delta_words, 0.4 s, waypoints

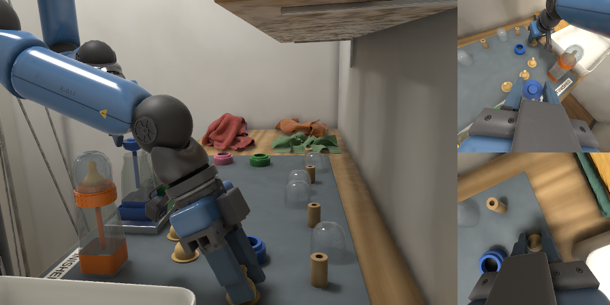R 10 275 428, 43 88 -18, -39 0 -92, 31. L -179 127 680, 43 62 -66, -83 0 -55, 42. Base. Camera 306, -1 24 97, 100 5 0

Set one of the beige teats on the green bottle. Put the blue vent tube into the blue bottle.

R right 0 close 3 L down 17 tipaway 0 open 14 B500500500
